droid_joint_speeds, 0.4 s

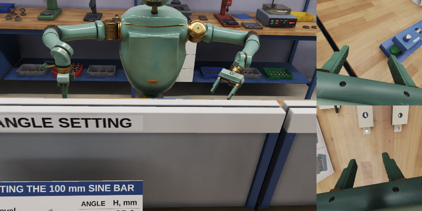R joints 105 68 -94 96 127 -114 -32, 485 -422 143, 1 -7 -100, -99 -14 0, 52. L joints 47 85 -44 118 -87 41 -35, 496 306 162, 57 -57 -59, -71 -70 0, 80. Torso joints 307. Base. Camera 1632 -78 806, -85 7 -53, 5 100 4

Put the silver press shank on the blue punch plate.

[-0.19, 0.15, 0.12, -0.66, -0.04, 0.12, -0.59, 0.53, 0.00, 0.00, 0.00, 0.00, 0.00, 0.00, 0.00, 0.27, 0.000, 0.000, 0.000, 0.000]
